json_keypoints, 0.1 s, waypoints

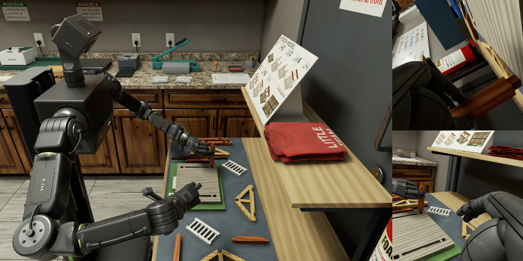R 444 -283 211, -14 64 -76, 77 55 32, 81, tips 13 -11 103, 20 89 104, 5 90 105, -8 34 56, -18 32 50. L 551 83 127, 97 -3 -24, 0 99 -11, 13, tips 13 -27 105, 18 -53 107, 0 -53 110, -8 -33 55, -18 -33 50. Base. Camera 481 -918 812, 0 87 -50, 100 0 0
{"right": {"points": [460.7, -359.7, 301.7, 404.8, -311.1, 194.8, 482.4, -255.7, 226.6], "thumb": [12.7, -10.6, 103.2], "index": [19.9, 89.0, 104.3], "middle": [5.3, 89.6, 105.3], "ring": [-8.1, 33.6, 55.8], "little": [-18.3, 32.4, 50.4]}, "left": {"points": [434.3, 86.5, 155.8, 550.9, 99.5, 125.6, 550.9, 67.0, 129.2], "thumb": [13.0, -27.2, 104.7], "index": [18.0, -52.7, 106.5], "middle": [0.2, -52.5, 109.5], "ring": [-8.2, -33.4, 55.4], "little": [-18.3, -32.6, 49.7]}, "base": [0.0, 0.0, 0.000]}

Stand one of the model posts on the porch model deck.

{"right": {"points": [460.5, -359.3, 302.1, 404.9, -310.7, 194.9, 482.6, -255.4, 226.9], "thumb": [12.5, -10.3, 103.3], "middle": [4.8, 89.6, 105.3], "ring": [-8.0, 33.6, 56.2], "little": [-18.2, 32.5, 49.8]}, "left": {"points": [432.9, 86.5, 153.1, 549.7, 93.0, 124.7, 549.6, 73.1, 126.7], "thumb": [14.0, -45.3, 98.3], "index": [17.7, -43.8, 104.2], "middle": [1.4, -45.6, 107.3], "ring": [-8.5, -33.6, 55.3], "little": [-18.1, -32.6, 49.7]}, "base": [-0.1, -0.4, 0.000]}
